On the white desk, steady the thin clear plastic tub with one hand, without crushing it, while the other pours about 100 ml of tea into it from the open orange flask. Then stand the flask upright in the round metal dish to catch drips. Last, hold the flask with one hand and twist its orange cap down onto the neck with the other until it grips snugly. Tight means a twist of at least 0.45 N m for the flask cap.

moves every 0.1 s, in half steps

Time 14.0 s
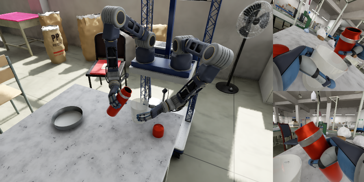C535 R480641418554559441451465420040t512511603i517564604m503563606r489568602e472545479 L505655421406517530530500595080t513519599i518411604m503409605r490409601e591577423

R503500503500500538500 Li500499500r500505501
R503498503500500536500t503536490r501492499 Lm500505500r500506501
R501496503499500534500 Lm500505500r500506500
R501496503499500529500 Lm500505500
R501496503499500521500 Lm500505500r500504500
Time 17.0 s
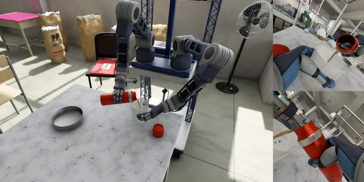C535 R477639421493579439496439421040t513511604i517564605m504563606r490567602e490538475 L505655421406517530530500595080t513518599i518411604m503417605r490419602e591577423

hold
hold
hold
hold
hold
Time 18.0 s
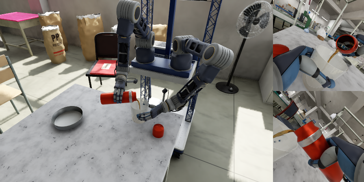C535 R477638421490579439498439421040t512511603i517564605m504563606r489567602e491538475 L505655421406517530530500595080t513518599i518411604m503417605r490419602e591577423

R499496502501500504500e511502498
hold
R501496503499500502500
hold
R501496503
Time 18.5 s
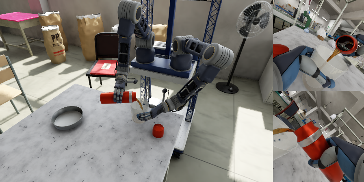C535 R477638421488578439500438421040t512511603i517564605m504563606r489567602e492538474 L505655421406517530530500595080t513518599i518411604m503417605r490419602e591577423

hold
hold
hold
R499498502501500492500
R499502502501500484500
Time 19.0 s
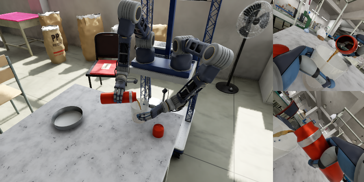C535 R477638421491579439498439421040t512511603i517564605m504563606r489567602e492538474 L505655421406517530530500595080t513518599i518412604m503417605r490419602e591577423

R499504502501500479500i500478495m500486493
R499504502499500477500
R499504502501500473500
R501502503501500471500
R501502503500500470500
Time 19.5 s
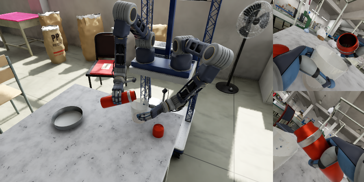C535 R478640421510579440483441421040t512511603i518563605m503563605r489567602e485539476 L505655421406517530530500595080t513518599i518412604m503417605r490419602e591577423

R501502503500500468500
R501502503500500468500
R501500503500500468500
R503500503501500473500 Lt501499501m500502501
R501498503501500479500t503536490m501485494
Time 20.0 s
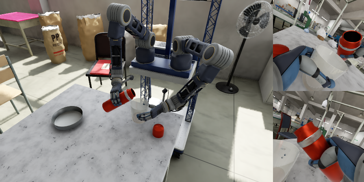C535 R479641421532573440467449421040t511511603i518563605m503563605r489567602e478542477 L505655421406517530530500595080t513519599i518412604m503417605r490419602e591577423

R501498503500500487500
Lt500496502i499502501m500503500r500502501
hold
hold
hold
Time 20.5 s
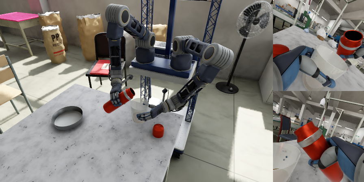C535 R479642421537571440464451421040t512511603i518563605m503563605r489567602e476543478 L505655421406517530530500595080t513518600i517413605m503417606r490419602e591577423

Lm500503500r500501500
hold
hold
hold
hold
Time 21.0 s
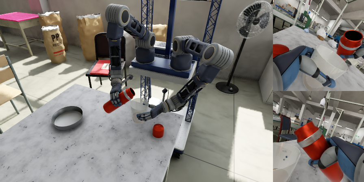C535 R479642421537571440464451421040t512511603i518563605m503563605r489567602e476543478 L505655421406517530530500595080t514518600i517413605m503417606r490419602e591577423

hold
hold
hold
Rt504536490 Lt498497501i501502501
hold
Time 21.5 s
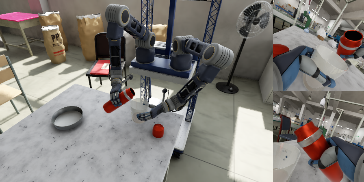C535 R479642421537571440464451421040t512511603i518563605m503563605r489567602e476543478 L505655421406517530530500595080t513518600i517413605m503417606r490419602e591577423

hold
hold
R499496502501500496500 Li500501501
R499496502501500492500 Lt500499500i500501500m500501500r500501500
R499494502499500483500 Lt500501499i500499499m500499500r500499500
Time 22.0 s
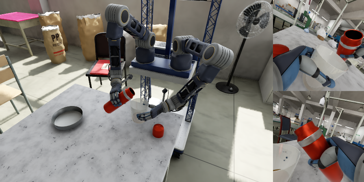C535 R479641421539570440462453420040t513511603i518563605m504563605r489567602e476543478 L505655421406517530530500595080t513518599i518413605m503417605r490419602e591577423

R497494501500500475500 L502498501t498503498i500496499m500497500r500497500
R497494501500500468500 L511494498t501505497i500494497m500495500r500496500
R497494503501500465500 L523488493t500510493i500485491m500482492r500476490
R492492504501500465500e476514509 L537482489i500486491m500480489
R485490501500500468500 L551478486t500503497i500488492r500484491
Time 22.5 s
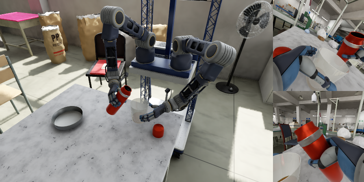C535 R479640421558555440450467420040t513511603i518563605m504563605r489567602e469545481 L510653420406517530530500595080t512528593i518400597m503401599r489399596e594574424

R466488501500500475500 L558476484r500494496
R444484502500502481500 L556476483r500498498
R421480503500502487500 L540482488
R404478501498502493500 L525488494m500499500
R398476503499504496500
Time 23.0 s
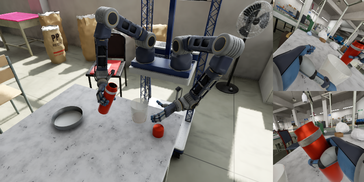C535 R461636421566544439444476421040t513511603i518563605m504563605r489567602e460547487 L522648416406517530530500595080t513527593i518394593m503394595r489394591e602567428

R396478503500506494500e474510521
R396482503499508491500e471520516 L500498500
R396488501498510487500
R396496503498514482500
R398504503497518478500 L501498503
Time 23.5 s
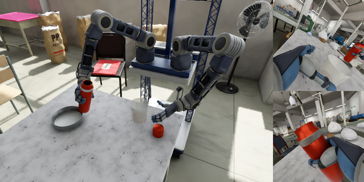C535 R432633421566536434435482426040t513511603i518564605m504563605r489567602e451553493 L523648415406517530530500595080t513527593i518394593m503393595r489394591e602567429

R398506503498518476500
R402506503498518476500
R415510503496518480500
R434514503497514484500
R459514503499508489500
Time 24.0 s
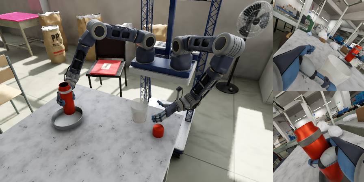C535 R407636421561520423422496437040t513511603i518564605m503563605r489567602e442566497 L523648416406517530530500595080t513527593i518394593m503393595r489394591e602567429

R480510502499504496500
R491504501
R497500501500502500500
R502496501t502536490m500485493r501492498
hold
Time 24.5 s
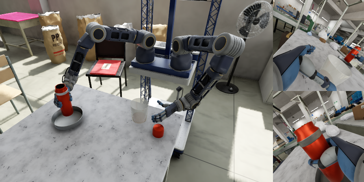C535 R404638421559519422421497439039t513511603i518563605m503563605r489567601e441569497 L523648416406517530530500595080t513527593i518394593m503393595r489394591e602567429

hold
hold
R501506503501500498500
R501516503499500497500
R499528504497500497500
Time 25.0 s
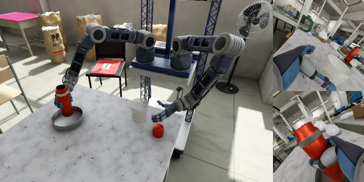C535 R405640421560518422421498439039t512511603i518563605m503563605r490567601e440570497 L523648416406517530530500595080t513527593i518394593m503393595r489394591e602567429

R499534504497500497500
R501534503499500497500
R501528503499500497500
R499516502
R499508502
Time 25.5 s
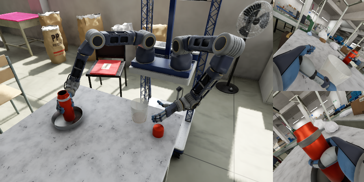C535 R404648421560514421421499439039t512511603i518563605m503563605r490567601e438579497 L523648416406517530530500595080t513527593i518394593m503393595r489394591e602567429

Rt504536491
hold
hold
Rt501519497i499489498m501492497r500496500 Lt500493505i500512508m500513508r500512508
Rt499500500i500499500m500499500r499500500 Lt500488507
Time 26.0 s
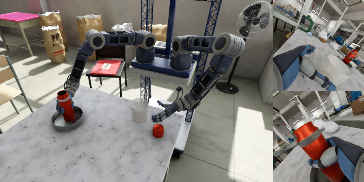C535 R404648421560514421421499439040t512511603i518564605m503563605r490567601e438579497 L523648416406517530530500595080t513526594i518397595m503396597r489396593e602567429

Rt500498500i500502500m500502500r500502500 Lt500489507i500513508m500513508r500512508
Rt500497500i500504500m500504500r500504500 Lt500493504i500505503m500505503r500504503
Rt500491501i500510501m500512500r501510500 Lt500496502i500504502m500504502r500504502
Rt500479499i500523499m500525500r500518500 Lt500497502m500502501
R502498501t500482499i500522498r500518500 Lt500499500i500503501r500502501
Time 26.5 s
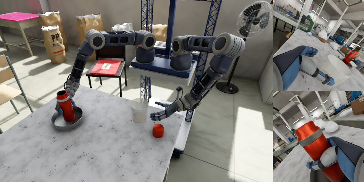C535 R404649421560515421421499439066t512499604i518578606m503577606r490579602e438579497 L523648416406517530530500595080t513514602i518409603m503409604r489408601e602567429

Rt500490499i500510499m500513500r500511500 Lt500489502i500510503m500505501
Ri500502500 Lt500498501i500500501m500499500
Lt500490503i500502501m500502500
Lt500504500i500495499m500498500
hold
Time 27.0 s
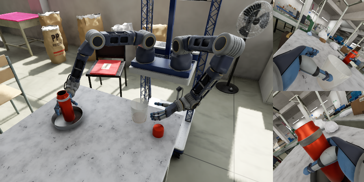C535 R404648421560515421421499439081t512489603i518589604m503590606r490590602e438579497 L523648416406517530530500595080t513506604i518412605m503411605r490409602e602567429

hold
hold
hold
hold
hold
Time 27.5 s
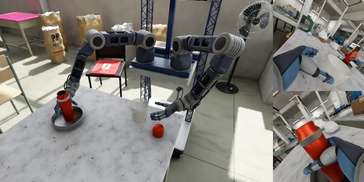C535 R404649421560515421421499439081t512489603i518589604m503590606r490590602e438579497 L523648416406517530530500595080t513512603i518409604m503410605r490409602e602567429

hold
L504498499500498500500
R501498503 L515496494501494498500
Ri500501500 L530492487499488496500
L546486477500480494500
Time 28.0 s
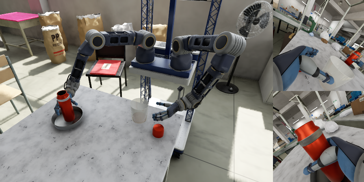C535 R404649421560515421421499439081t512489603i518589604m503590606r490590602e438579497 L526647414405519525526499597080t513512603i518409604m503410605r490409602e604565430

L559484469503472492500
R499498502 L570482462503468491500
R496496507 L574482462503466491500
R490492516 L577480461503464491500
R482486530 L577480461503464491500
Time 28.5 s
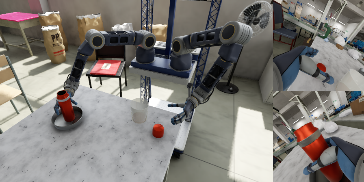C535 R403648422560515421421499439081t512489603i518590604m503590606r490590602e438579498 L545643402404527497495495600080t513512603i518409604m503410605r490409602e611555437

R471482543 L575480460503464491500
R470476551 L574480462503464491500
R483470551503498503500 L575480460503464491500
R510464546506496508500 L573480459504466489500e489464520
R542462533510494514500 L573482459504466489500e483466518
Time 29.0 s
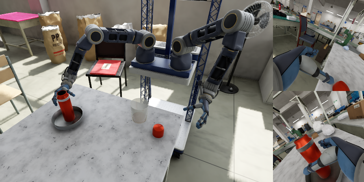C535 R399642435561518423422498438081t512489603i518590604m503590606r490590602e436572504 L566638390413537466462494592080t513512603i518409604m503410605r490409602e613544444

R568458525513494517500e535414489 L573480459501464490500
R587456519514492520500i500499500 L573480459501464490500
R596454516514490520500 L573480459504464489500
R599454514514490520500 L573482459503464491500
R597454512516490522500 L568482462503466491500
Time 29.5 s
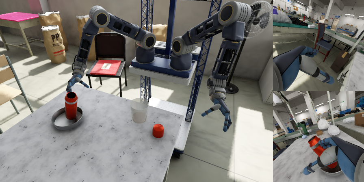C535 R422631440560539431427493432081t512489603i518589604m503590606r490590602e450546502 L587634377433545441433497574080t513512603i518409604m503410605r490409602e609537448

R596458509516490522500 L560484466503470491500
R598466504516490520500 L547486474501476492500
R599474494518490521500 L534490482501484496500
R601482483519490524500 L518492491501490498500
R601490475519490525500 L507496498
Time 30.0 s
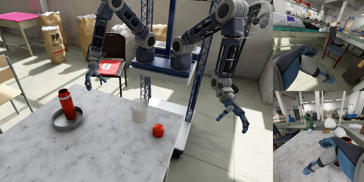C535 R449623440555562444435490425081t512489603i518589604m503590606r490590602e471526502 L599631370448550430420500559080t513512603i518409604m503410605r490409602e605535449

R603496471517490525500
R603498470518490523500e584466488
R603496470519490524500
R601496469519490525500
R600498466519490525500
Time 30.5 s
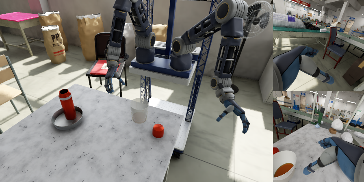C535 R477623432542582461445489417081t512489603i518589604m503590606r490590602e493517500 L599631370449550430419500559080t513512603i518409604m503410605r490409602e605535449

R599504464519490525500
R594512458518490523500
R586520451516490522500
R580530445516492522500
R576536439516492520500
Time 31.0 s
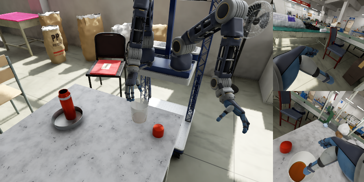C535 R501629419525595480455493411081t512489603i518589604m503590606r490590602e513518493 L599631370449550430419500559080t513512603i518409604m503410605r490409602e605535449

R574538437514492520500
R574538437514492520500
R572540438514492520500
R569542439513494519500
R560544448511494518500
